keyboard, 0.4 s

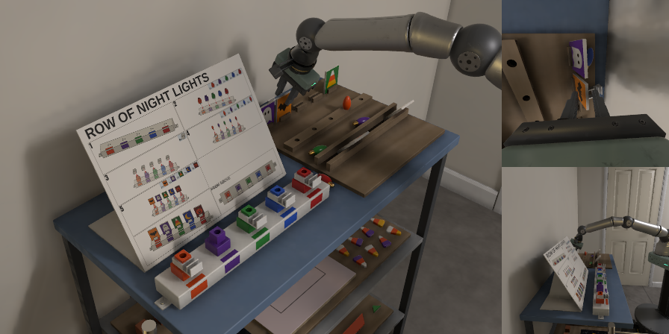R 84 759 1301, -24 91 35, -68 -41 60, 26. Base. Camera 1703, 0 61 80, 100 0 0

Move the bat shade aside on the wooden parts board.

> a1 f3 w1
